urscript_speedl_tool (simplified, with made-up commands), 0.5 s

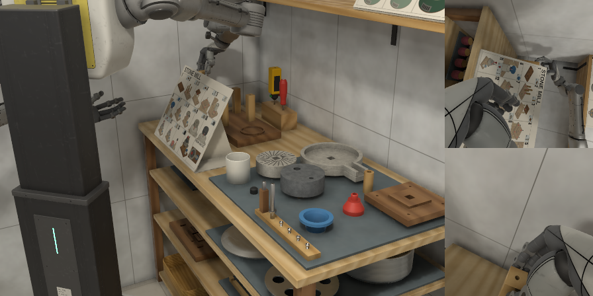R -93 510 2074, -25 96 -12, -45 0 89, 23, tips 15 29 134, 26 67 135, 7 68 135, -11 46 60. L -393 485 1685, 87 -49 -7, -36 -53 -77, 104, tips 9 10 133, 25 -112 135, 6 -113 135, -11 -113 131. Base. Camera 1520, -1 37 93, 100 3 0

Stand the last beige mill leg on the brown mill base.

right: speedl(in_tool([-0.054, -0.047, 0.090, 0.01, -0.01, 0.00]), a=5)
right: rq_move(235)
right: set_thumb([0.000, 0.000, 0.000])
right: set_index([0.000, 0.000, 0.000])
right: set_middle([0.000, 0.000, 0.000])
right: set_ring([0.000, 0.000, 0.000])
left: speedl(in_tool([0.000, 0.000, 0.001, 0.00, 0.00, 0.00]), a=5)
left: rq_move(0)
left: set_thumb([0.000, 0.000, 0.000])
left: set_index([0.000, 0.000, 0.000])
left: set_middle([0.000, 0.000, 0.000])
left: set_ring([0.000, 0.000, 0.000])
set_base([0.000, 0.000, 0.000])
